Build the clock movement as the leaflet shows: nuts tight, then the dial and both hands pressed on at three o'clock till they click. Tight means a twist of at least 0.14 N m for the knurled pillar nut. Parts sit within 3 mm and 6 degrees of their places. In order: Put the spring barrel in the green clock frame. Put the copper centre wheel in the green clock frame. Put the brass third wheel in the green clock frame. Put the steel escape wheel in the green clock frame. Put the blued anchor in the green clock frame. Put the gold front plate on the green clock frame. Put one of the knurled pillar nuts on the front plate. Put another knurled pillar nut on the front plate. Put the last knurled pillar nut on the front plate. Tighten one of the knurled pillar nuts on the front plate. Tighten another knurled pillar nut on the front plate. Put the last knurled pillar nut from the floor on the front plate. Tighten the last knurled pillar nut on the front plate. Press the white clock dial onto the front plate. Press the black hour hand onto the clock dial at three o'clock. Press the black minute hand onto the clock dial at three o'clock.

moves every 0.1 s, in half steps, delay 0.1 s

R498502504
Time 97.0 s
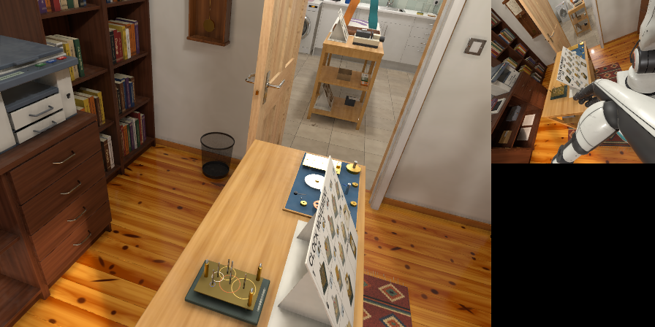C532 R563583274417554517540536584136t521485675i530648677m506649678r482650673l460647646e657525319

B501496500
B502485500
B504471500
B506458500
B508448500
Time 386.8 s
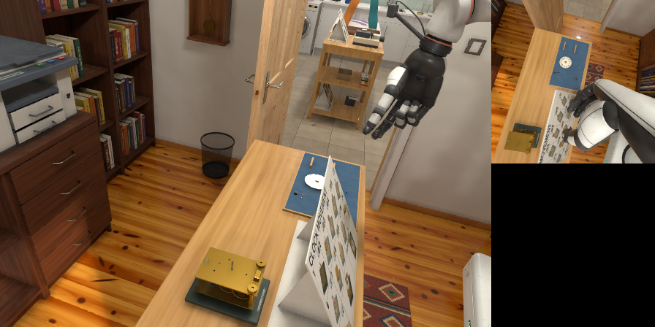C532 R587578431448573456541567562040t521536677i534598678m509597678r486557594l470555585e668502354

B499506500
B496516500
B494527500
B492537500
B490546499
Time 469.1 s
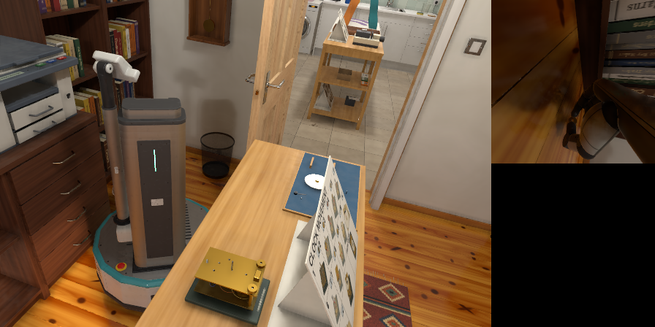C532 R340875712535563569411500545006t525545655i526581657m509564589r486561580l469559573e359729644

R500502497509500495500
Rt501505498i501496498l500500499
R500498500t501503499i501498499m500500501l501500500
Ri500498499m500499503r500499502l501499502
Rm500499504r500499504l501499503
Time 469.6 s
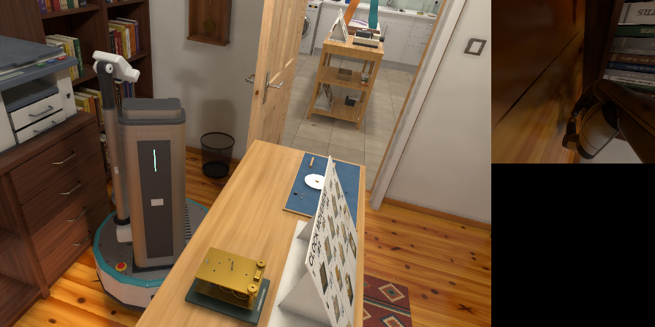C532 R340875712538556574411500545006t526545655i526581657m509564590r486561580l468559572e357733642

Rm500499504r500499504l501499504
Rt500502499m500499503r500499503l501499503
hold
R500500500
R500504500
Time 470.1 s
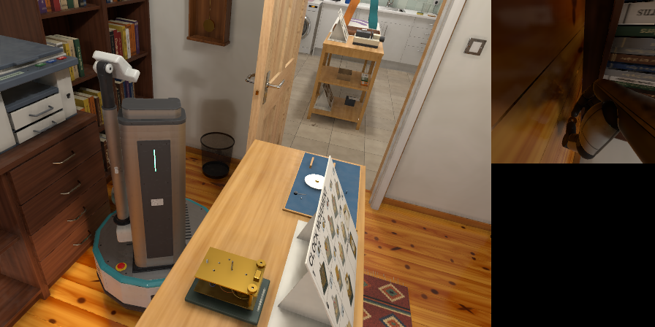C532 R340875712538556574411500545005t526545655i526581657m509562595r486559585l469557577e357733642

R502506499
hold
R500500500
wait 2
R500500500
R500502500
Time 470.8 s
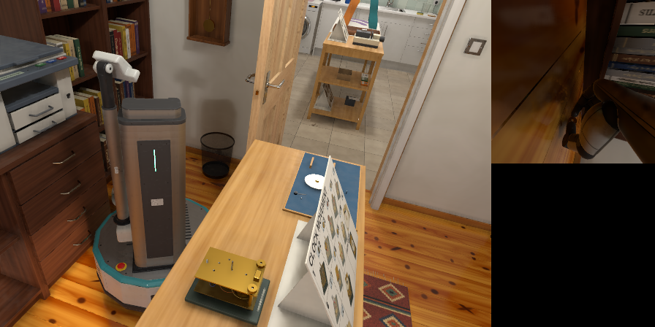C532 R340877712538556574411500545005t526545655i526581657m509562595r486559585l469557577e357734642

hold
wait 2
R500500500
R500502500
hold
hold
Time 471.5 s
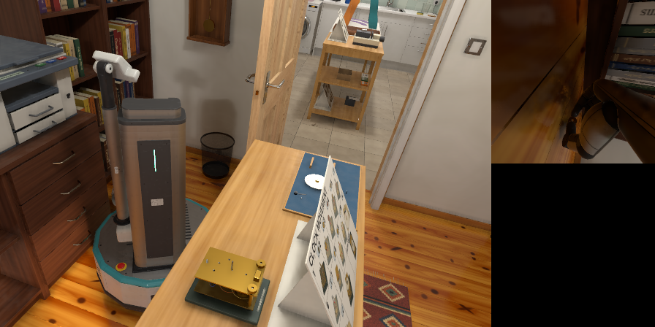C532 R340877712538556574411500545005t526545655i526581657m509562595r486559585l469557577e357734642

hold
R500500500
R500502500
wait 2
R502502499
hold
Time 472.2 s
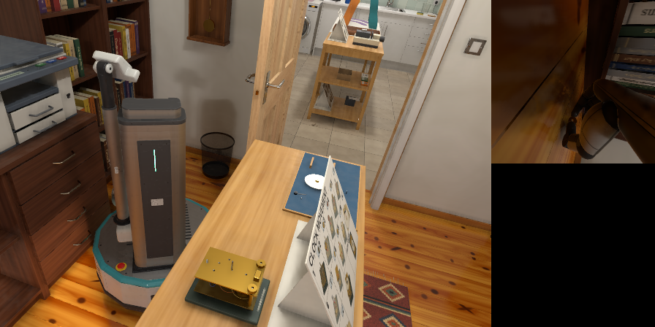C532 R340878712538556574411500545005t526545655i526581657m509562595r486559585l469557577e357735642

Rt500503499m500500501
R500502500i500497499
hold
Rm500501499l501500499
Rt501504498i501496498m500501498r500501498
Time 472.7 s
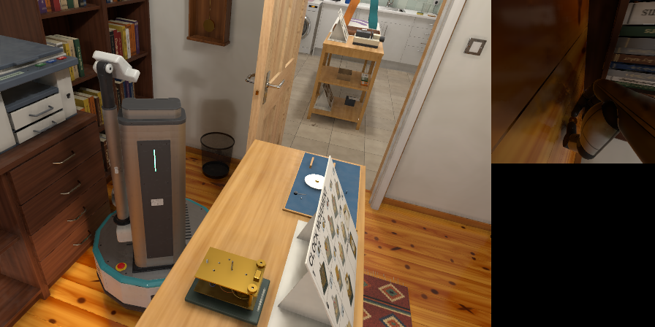C532 R340878712538556573411500545005t525545654i526581657m509562595r486559585l470557577e357735642

R500502500m500501497r500501497l500501497
Rt501505498i501495498m500501496r500501497
R502504499r499501497l500501497
Rm500501497r499501497l500501498
hold
hold
